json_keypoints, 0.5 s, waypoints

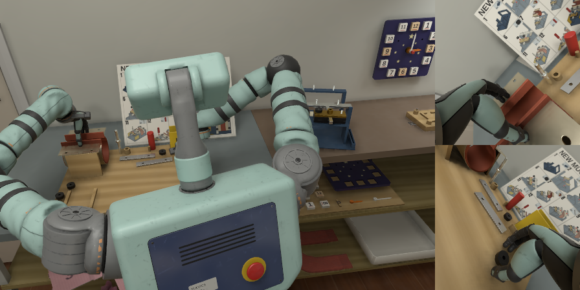R 543 -78 23, 0 0 -100, 99 10 0, 39, tips 13 14 104, 18 65 106, 3 66 106. L 693 216 115, 0 1 -100, -97 26 0, 65, tips 13 -1 105, 18 -78 105, 3 -78 105. Base. Camera -367 132 688, 79 -29 -54, -36 -93 -3
{"right": {"points": [543.3, -78.5, 142.6, 513.5, -81.2, 22.7, 572.5, -75.2, 22.5], "thumb": [12.8, 13.6, 104.4], "index": [17.8, 65.2, 105.6], "middle": [3.1, 65.8, 105.7]}, "left": {"points": [692.9, 215.7, 234.7, 652.0, 227.4, 114.8, 733.8, 205.6, 114.6], "thumb": [12.8, -0.5, 104.8], "index": [18.0, -77.6, 105.4], "middle": [3.1, -78.1, 105.1]}, "base": [0.0, 0.0, 0.000]}

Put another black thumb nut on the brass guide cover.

{"right": {"points": [543.3, -80.2, 140.7, 513.5, -82.7, 20.7, 572.9, -76.8, 20.7], "thumb": [13.1, 13.2, 104.4], "index": [17.8, 65.4, 105.6], "middle": [3.2, 65.8, 105.6]}, "left": {"points": [692.7, 215.7, 234.8, 651.8, 227.1, 114.9, 733.7, 206.0, 114.8], "thumb": [12.8, -1.4, 104.7], "index": [18.0, -77.7, 105.3], "middle": [3.2, -77.5, 105.0]}, "base": [0.0, 0.3, 0.000]}
